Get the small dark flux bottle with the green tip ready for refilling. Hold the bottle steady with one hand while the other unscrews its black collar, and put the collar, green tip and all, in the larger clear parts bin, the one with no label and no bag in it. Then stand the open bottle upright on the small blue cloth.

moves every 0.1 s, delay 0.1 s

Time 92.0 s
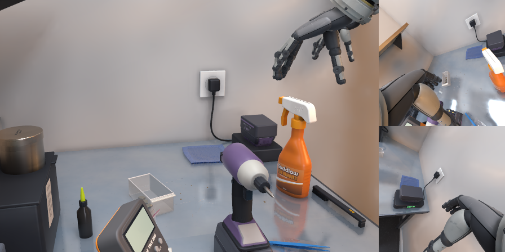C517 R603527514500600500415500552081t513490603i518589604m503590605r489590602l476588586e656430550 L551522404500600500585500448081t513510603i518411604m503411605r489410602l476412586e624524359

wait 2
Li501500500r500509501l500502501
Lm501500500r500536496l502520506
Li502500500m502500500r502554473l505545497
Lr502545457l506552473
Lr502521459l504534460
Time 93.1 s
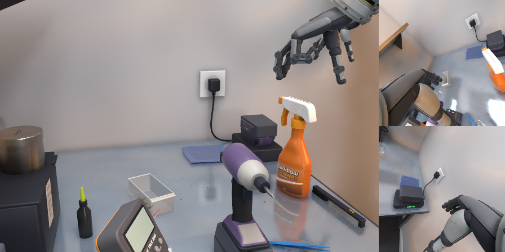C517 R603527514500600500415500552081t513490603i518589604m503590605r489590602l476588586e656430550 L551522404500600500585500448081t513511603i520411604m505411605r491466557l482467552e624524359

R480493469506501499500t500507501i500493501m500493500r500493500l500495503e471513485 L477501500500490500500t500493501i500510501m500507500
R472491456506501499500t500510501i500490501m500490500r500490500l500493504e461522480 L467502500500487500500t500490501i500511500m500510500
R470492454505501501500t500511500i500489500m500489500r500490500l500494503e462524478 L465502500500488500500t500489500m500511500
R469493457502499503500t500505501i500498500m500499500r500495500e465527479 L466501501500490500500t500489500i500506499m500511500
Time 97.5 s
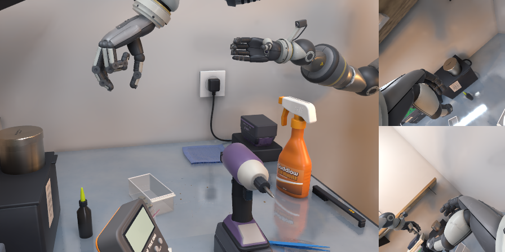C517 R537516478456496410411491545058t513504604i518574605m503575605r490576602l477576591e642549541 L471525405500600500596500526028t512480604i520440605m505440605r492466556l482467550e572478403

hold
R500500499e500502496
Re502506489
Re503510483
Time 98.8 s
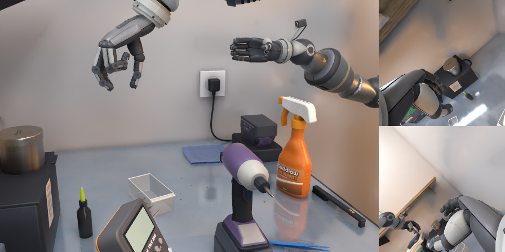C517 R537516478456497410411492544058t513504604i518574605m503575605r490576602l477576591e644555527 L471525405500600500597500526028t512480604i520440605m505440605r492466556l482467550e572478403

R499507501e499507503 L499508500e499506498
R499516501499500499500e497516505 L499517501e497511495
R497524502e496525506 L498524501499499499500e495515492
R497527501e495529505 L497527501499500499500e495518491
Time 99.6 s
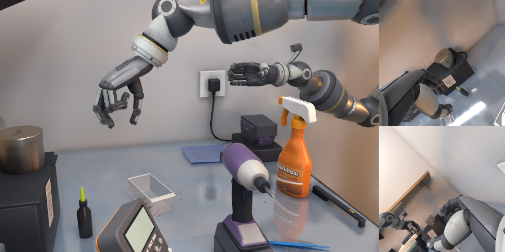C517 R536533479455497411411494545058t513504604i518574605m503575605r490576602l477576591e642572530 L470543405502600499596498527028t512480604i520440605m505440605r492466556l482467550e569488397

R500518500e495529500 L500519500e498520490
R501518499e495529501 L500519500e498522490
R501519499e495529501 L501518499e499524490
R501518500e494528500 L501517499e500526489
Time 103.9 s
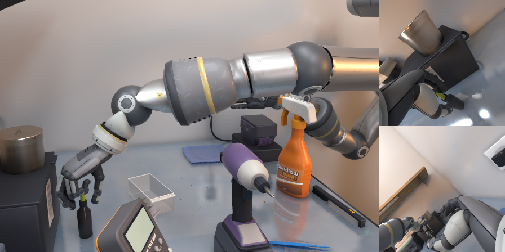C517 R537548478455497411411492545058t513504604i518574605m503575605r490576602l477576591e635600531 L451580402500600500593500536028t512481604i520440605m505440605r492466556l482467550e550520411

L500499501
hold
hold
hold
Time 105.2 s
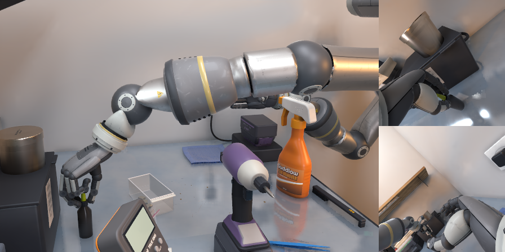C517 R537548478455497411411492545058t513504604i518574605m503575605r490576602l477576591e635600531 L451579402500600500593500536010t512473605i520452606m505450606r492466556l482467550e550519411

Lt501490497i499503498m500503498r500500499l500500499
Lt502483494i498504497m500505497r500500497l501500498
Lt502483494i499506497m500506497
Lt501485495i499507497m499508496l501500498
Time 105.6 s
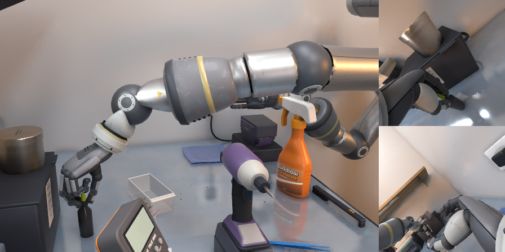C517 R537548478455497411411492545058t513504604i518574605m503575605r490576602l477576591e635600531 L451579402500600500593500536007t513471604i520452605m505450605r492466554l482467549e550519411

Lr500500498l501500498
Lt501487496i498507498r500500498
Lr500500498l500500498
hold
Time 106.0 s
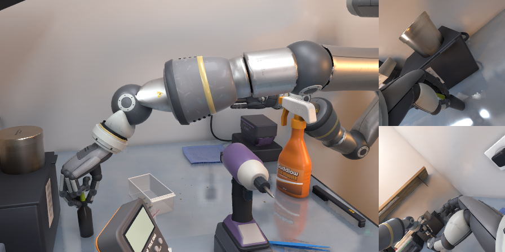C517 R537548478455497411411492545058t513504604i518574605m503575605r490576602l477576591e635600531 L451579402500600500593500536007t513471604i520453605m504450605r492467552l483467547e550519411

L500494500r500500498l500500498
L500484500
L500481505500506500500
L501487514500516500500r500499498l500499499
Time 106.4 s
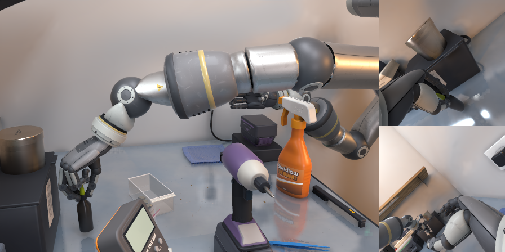C517 R537548478455497411411492545058t513504604i518574605m503575605r490576602l477576591e635600531 L451575402500600500594500535007t513471604i520453605m504450605r492467550l482467545e551518411

L503493522500524500500
L505493525500527500500t500489496i499506497m501506497l500499499
L508490527500528500500t500491497i499505498m501505498r500499499l500499499
L511489528500528500500
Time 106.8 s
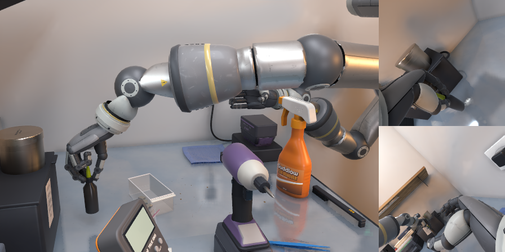C517 R537548478455497411411492545058t513504604i518574605m503575605r490576602l477576591e635600531 L453571412500600500600500499007t513471604i520453605m505450605r492466548l482466544e553516407

L514487529500528500500i499504499l500499499
L517485529500528500500r499499499
L520483530500528500500
L523481530500528500500
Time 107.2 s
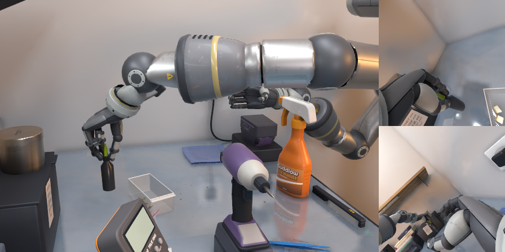C517 R537548478455497411411492545058t513504604i518574605m503575605r490576602l477576591e635600531 L459565425500600500591500458008t512472604i520453605m506450605r492465547l482465543e556516402

L526481530500528500500t501489496i499505498m499506497r500499500
L528479530500528499500t501488496i499506498m499507497
L529478530500528499500t501487496
L531478530501528500500t501486496i498506498m500508497
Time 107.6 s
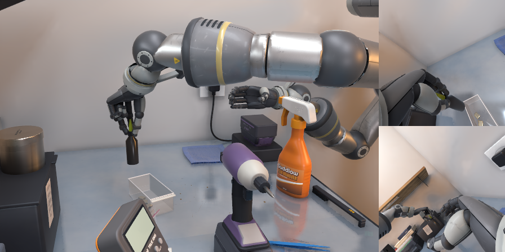C517 R537548478455497411411492545058t513504604i518574605m503575605r490576602l477576591e635600531 L471556439500600500564500423007t512471604i521453605m505450605r491464547l482465543e558514399

L533478530501527500500
L534477529500527499500i498507497
L536478529500528499500
L537479528500528500500
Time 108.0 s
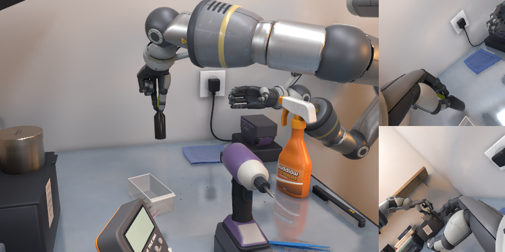C517 R537548478455496411411492545058t513504604i518574605m503575605r490576602l477576591e635600531 L486546452500600500527500404007t512471604i520453605m505450606r491464547l482465543e560512398

L537480525500527500500
L538481524500527499500
L539483523500528499500
L539486521500528499500
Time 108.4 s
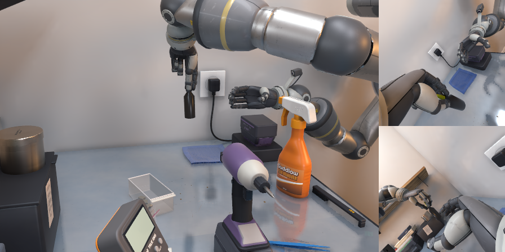C517 R537548478455497411411492545058t513504604i518574605m503575605r490576602l477576591e635600531 L503537464500600500484500401007t512471604i520454605m506450606r491464547l482465543e559509399

L538489518500528500500
L537492516500528500500t501486495i499505498m499508496
L536496513500527499500t501490497i499503499m499506497
L534502509500527499500e496503505
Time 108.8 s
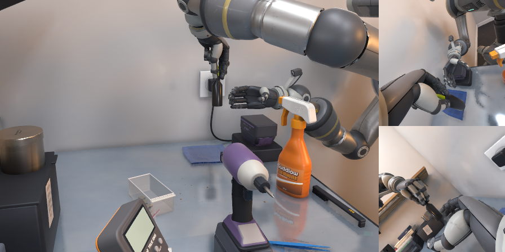C517 R537548478455497411411492545058t513504604i518574605m503575605r490576602l477576591e635600531 L520532472499600500444500417007t512471604i520454605m505450605r491464547l482465543e558506402

L532508504500528499500
L529514501500528500500i499505498
L526513508500527500500t501489496
L523507522500527500500m500507497
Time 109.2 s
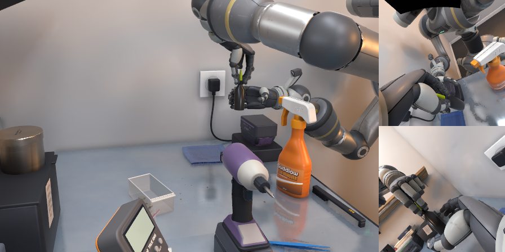C517 R537548478455497411411492545058t513504604i518574605m503575605r490576602l477576591e635600531 L533537474500600500414500448007t512471604i520453605m505450605r491464547l482465543e557507403

L519503531500525500500
L515502530500521499500
R500500500 L511501523500516499500
L508500517500512500500
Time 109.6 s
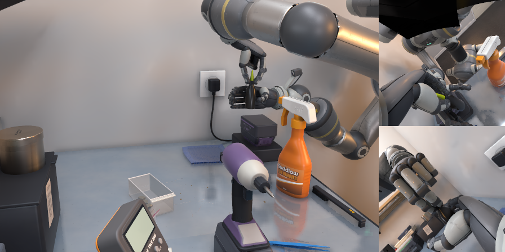C517 R537548478455497411411492545058t513504604i518574605m503575605r490576602l477576591e635600531 L541538486500600500402500482007t513471604i520453605m505450605r491464547l482465543e552503415

L505500511500508500500
hold
L501500501
L500500500
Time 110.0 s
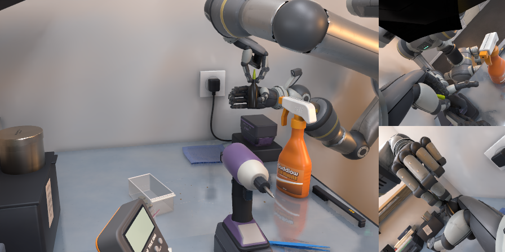C517 R537548478455497411411492545058t513504604i518574605m503575605r490576602l477576591e635600531 L543538490500600500400500491007t513471604i520453605m505450605r491464547l482465543e550502421

L500500500
Ri500487500m500488500r500487500l497500500
Ri501493502m499491502r498488501l497487503
Ri501483498m500484496r498484498l498484503
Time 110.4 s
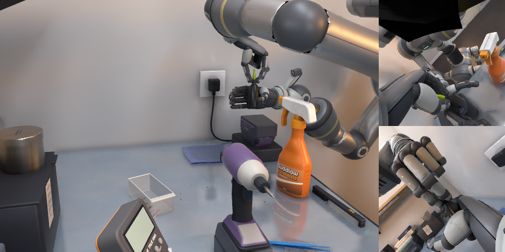C517 R537548478455497411411492545053t513504604i518568605m503569606r489569602l476575592e635600531 L543538490500600500400500491007t513471604i520453605m505450605r491464547l482465543e550502421

Ri501483497m501484495r500484496l499484502
Ri500483496m501484494r501484495l503485500
Ri499485494m501486493r502485494l504486499
Ri498485493m500487492r502486493l505486497
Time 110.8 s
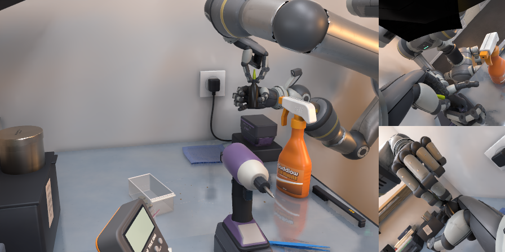C517 R537548478455497411411492545034t513504604i519550603m504551601r489550598l476552595e635600531 L543538490500600500400500491007t513471604i520453605m505450605r491464547l482465543e550502421

Ri498486492m500487491r502487492l504490497
Ri499487491m500488490r502488491l503493497
Ri499489491m500489490r501489490l503493497 Lt500489497
Ri500492492m500491489r501490489l503493496
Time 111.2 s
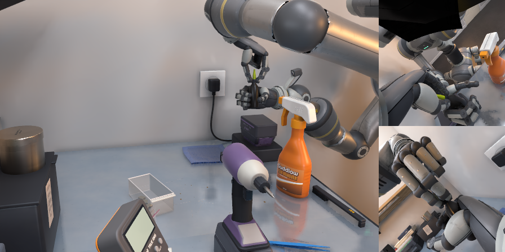C517 R537548478455496411411492545017t513504604i517532592m504535589r491534588l481539591e635600531 L543538490500600500400500491007t513471604i520453605m505450605r491464547l482465543e550502421

Ri499495493m500492488r501491489
Ri499497494m501493488r501492488l502497497
Ri499499495m500495489r501493488l502497497
Ri500499495m500498491r501496490l502497497
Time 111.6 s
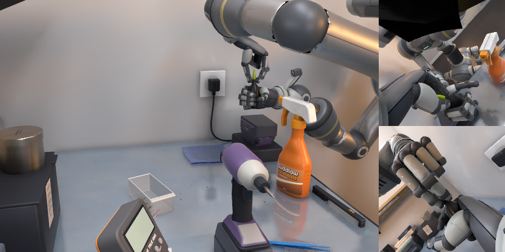C517 R537548478455496411411492545009t513504604i516525583m504525575r492523575l483532587e635600531 L543538490500600500400500491007t512471604i520453605m505450605r491464547l482465543e550502421

Ri500499495m500500493r501499492l502497497
R500500501i500500495m500501495r500501494l502498497
Ri500500495m500502495r500501495l502498497
Ri500500496m500502496r500502495l502498497
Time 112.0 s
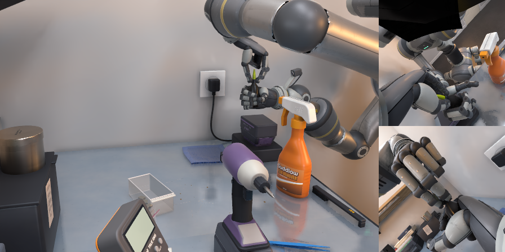C517 R537548478455497411411492545009t513503604i516525577m504524566r493521564l485528583e635600531 L543538490500600500400500491007t512471604i520453605m505450605r491464547l482465543e550502421

Ri500500495m500502496r500502495l502498496
Ri500501495m500503496r500502496
Ri500501495m500503496r499502496l501499497 Lt500488496
Ri500501495m500503496r499503496l501499496
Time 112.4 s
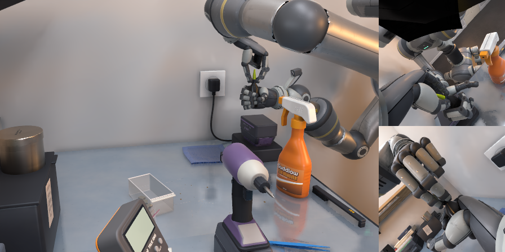C517 R537548478455496411411492545010t513504604i516525571m504527561r493523558l486526579e635600531 L543538490500600500400500491007t512471604i520453605m505450605r491464547l482465543e550502421

Ri500501495m501503496l501498496 Li498505498
Ri500501496m501503496r499503497l501498495 Lt500487495
Ri500502496r499503496l501497495
Ri501502496m500503496l501497494 Li499506498m500508496
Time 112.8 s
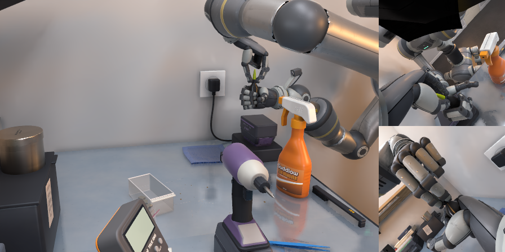C517 R537548478455496411411492545012t513504604i516527565m505529559r492525556l486524575e635600531 L543538490500600500400500491007t512471604i520453605m505450605r491464547l482465543e550502421

Ri501502496m500503495l502497494
hold
Lt501487495
hold
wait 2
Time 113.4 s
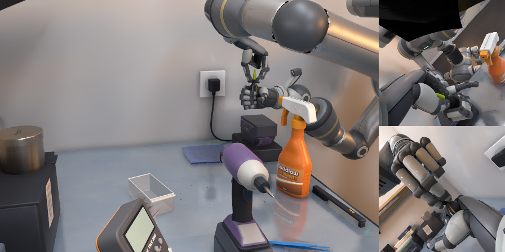C517 R537548478456497411411492545013t513504604i517529561m505530558r492526556l486522570e635600531 L543538490500600500400500491007t512471604i520453605m505450605r491464547l482465543e550502421

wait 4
Lt501484494i498508497m500510495
L500500499500496500500t503475489i497513495m500514493
L500500499500477501500t503474488i497513494m499515492
Ri500503497m500503496 L501500500500457501500t503473487
Rm499503496 L501500500500448500500t504473487i497511495m499516491
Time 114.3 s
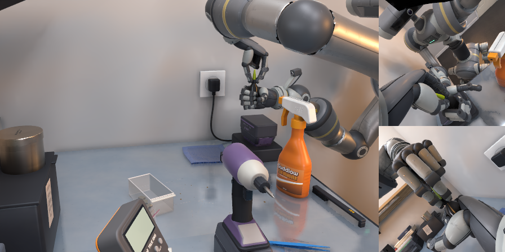C517 R537548478456496410411492545013t513504604i517529560m505530558r492526556l486522570e635600531 L543538490499600500406499467004t510469603i520456604m502450605r491464547l482465543e551502417

Ri500503497m499503496 L501500501501451499500i497511495m504513494e516510464
Ri500503496m499503495 L500500501501470500500
L500499501500489500500t509477489i497508496m499519490
Ri500502495m500502494 Li497506497m501519490
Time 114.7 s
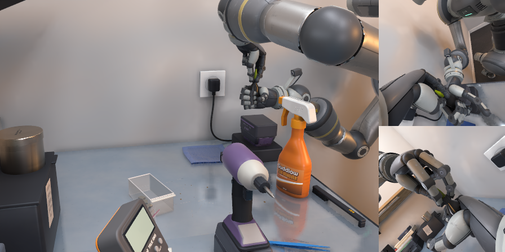C517 R537548478455496411411491545015t513503604i517532558m504530558r492526556l486522570e635600531 L543538490500600500439500421000t507465602i520461603m502449606r491464547l482465543e557505404

Li497507497m503515493
hold
Lt504490495i498504498m501502499r500500501l500500501
R499500497 Lt500505501i499493501m500489504r500500503l501502504
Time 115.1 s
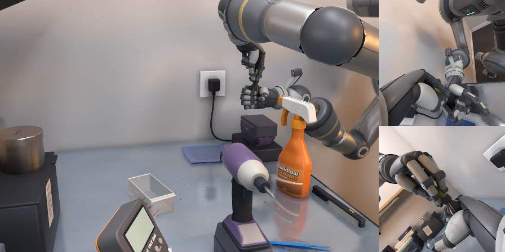C517 R537548479455496411411491545014t513504604i517531557m504530557r492526556l485522570e636600531 L543538490500600500440500420000t513462601i521459604m505461600r491464547l482465543e558505403

Lt499516503i500484502m501483505r500502506l501502506
L502500501t500517504i500484502m501480506r500501504l500501503
Lt499515503i500482502m501478507l500500501
Li500482502m501477507r500500502l500500501
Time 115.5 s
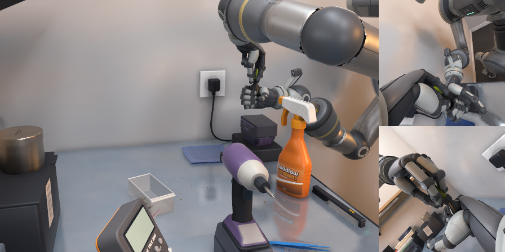C517 R537548480455495411411492545014t513504604i517531557m504530557r492526556l485522570e636600532 L543538489500600500440500420008t513475604i520453603m505456599r492465552l482467547e558505403

Li499481502m501475508
Li499481502m501474508
Li499481502m502473508r500500501l500500501
Li498481501m502472507r500500501l500500501
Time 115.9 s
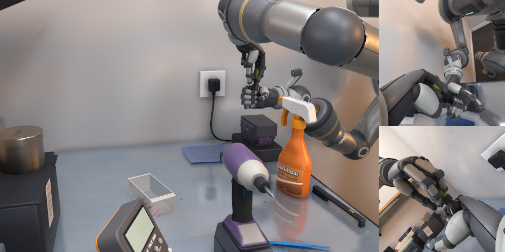C517 R538548480455494411411492545014t513503604i517531557m504529557r492526556l485522570e636601532 L542538489499600500440500420017t512479605i520448604m504451600r492465554l482467548e558505403

Li498480501m502471507
Li498480501m503470507r500501501
Lm503469508l501500501
Li497481501m504468508
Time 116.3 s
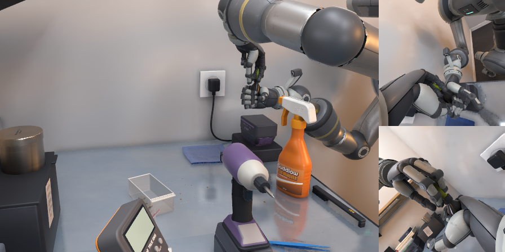C517 R538548480455494411411492545014t513504604i517531557m504529557r492526556l485522570e636601532 L542538489499600500440499420021t512479605i520445604m504448601r492466555l482467549e558505402

Li497480501m504469507
Lm504469507
L503500504m505469506
L499500500i496481500
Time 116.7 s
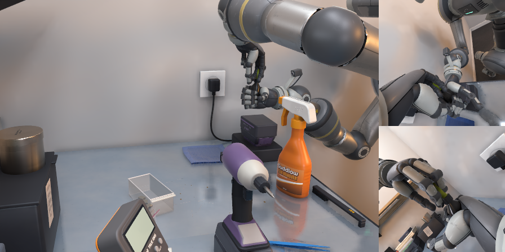C517 R538548481455494411411493545014t513504604i517531557m504529557r492526556l485522570e637601532 L542538489499600500440499420022t512480605i520443605m505446602r492466555l482467550e558505402

L495500495i496481500
L493498492
L492497492i494491499
L493491494i494497500m504483501
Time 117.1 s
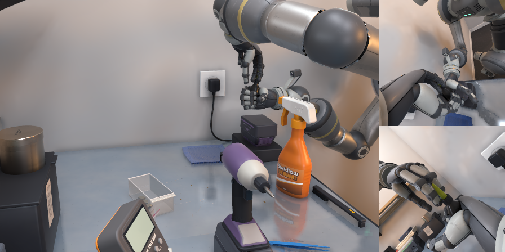C517 R537548480456494411411492545014t513503604i517531557m504530557r492527555l485521570e636601532 L539537485500600500439500421036t512480605i522428606m506433608r492466555l482467550e559506401

Ri501503497m500504497 L495485495500501500500i494503500m503488501
L498477499501505500500i494508500m503493500
L501476502500511500500i499512500m499506499
Ri500502496m501503496l502501498 L505483507499518500500i502512500m497518498
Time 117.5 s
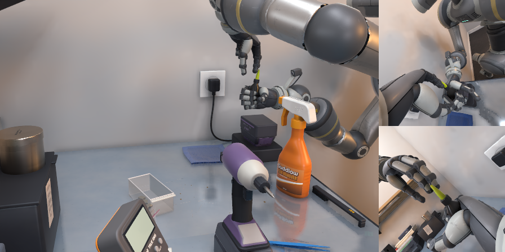C517 R537548478456496410411492544015t513504604i517532558m504531559r492527555l485521569e635600531 L538530483500600501435500424041t512480605i516431606m509421609r492466555l482467550e559504402

Ri499502495m501502494 L509489512499524500500i503509500m497518497
Ri499501494m501501493 L509495512500528500500m498513498
L508499510500529500500i502502500
Ri501502496m499502495 L506501508500527499500m499503499
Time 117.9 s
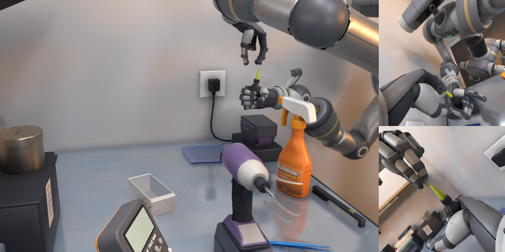C517 R537548478455496411411492545015t513504604i516531558m505531558r492527555l486522568e635600531 L541526488500600500411500454026t512480605i519442606m506441606r492466555l482467550e555499412

Rm498502495l502501498 L505502506500523499500
Rm497502495 L503502503500520500500
L501502501500516500500e495501513
Rm499502494 L500501500500509500500
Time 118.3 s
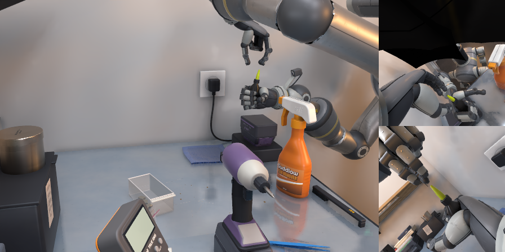C517 R537548478455497411411492545015t513503604i517531558m503530558r492527555l486522566e635600531 L543526490500600500401500486024t512479605i520442606m505443605r492466555l482467550e552497421

Ri500502495m501502494l502501499 L500501500
hold
hold
Ri500503496m501503496 L508507502499500505500
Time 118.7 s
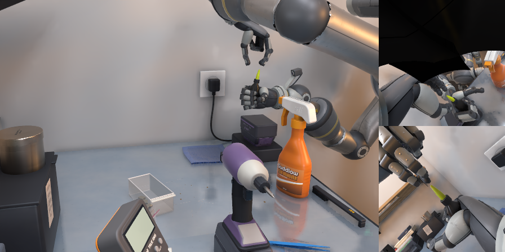C517 R537548478455497411411492545015t513504604i517531558m504530558r492527555l486523566e635600531 L543527490500600500400500491024t512479605i520442606m505443605r492466555l482467550e551498423

L514514503497500510500
Rm501503496 L510517501498500511500
Ri500502495m501502495 L502519500499500510500
Rm500502494 L497518499499500506500
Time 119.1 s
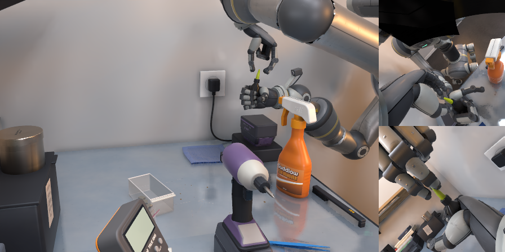C517 R537547478455496411411492545015t513504604i517532558m505531558r492527555l486523566e635600531 L547533491487599497401487492024t512479605i520442606m505443605r492466555l482467550e552497421

Ri500501494m500501493 L497514500
L498510500
L499507500
Ri501503497m499503497
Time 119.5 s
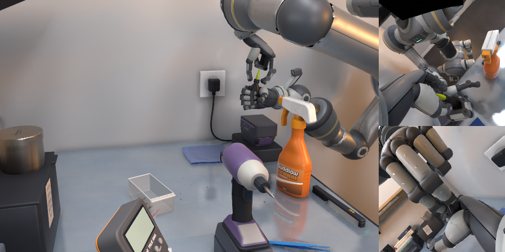C517 R537548478455497411411492545015t513503604i517531557m505530557r492527555l486523566e635600531 L545538491483599497402483492024t512479605i520442606m505443605r492466555l482467550e551499420

Rl502501499 L500501500
Rl502501498
hold
Ri500502495m500502494l502501498 Lt500498500i500503500m500501500
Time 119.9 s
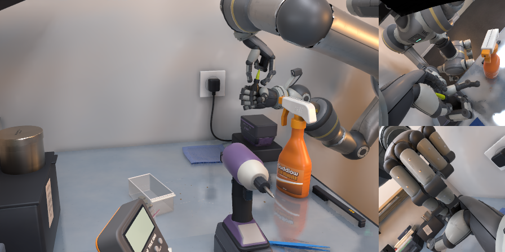C517 R537548478455497411411492545015t513504604i517532558m504531559r492527555l486524565e635600531 L545539491483599497402483492024t512479605i520442606m505443605r492466555l482467550e551499420

Ri499502494m500501493 Lt500495500i500507500m500505500
Lt500494500
Lt500495500i500507500m500505500
Lt500495500i500505500m500505500
Lt500495499m500505500
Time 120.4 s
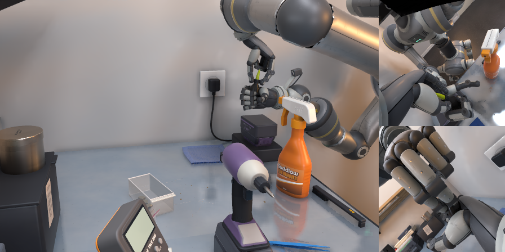C517 R537548478455497411411492545015t513504604i516531558m504530558r492527555l486524564e635600531 L545539491483599497402483492014t512474605i520449606m505447605r492466555l482467550e551499420

Lt500498499i499503499m501500500
Lt501493498i499504498m500501499r500500499l500500499
Lt501489497i498506498m500503498r500500497l500500498
Lt501486496i499507498m500505498
Ri501502497m500503497 Li499507498m500504498l501500498
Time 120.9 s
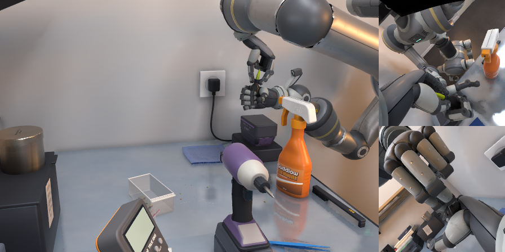C517 R537548478455496411411492545015t513504604i516531558m504530557r492527555l486524564e635600531 L545539491483599497402483492008t513472604i520452605m505450605r492466554l482467549e551499420

Ri502502497 Lt501486495i499508497m500505498r500500498l501500498
Ri502502496m501503496 Lr500500498
Lr500500498l500500498
Ri501502495m501502494
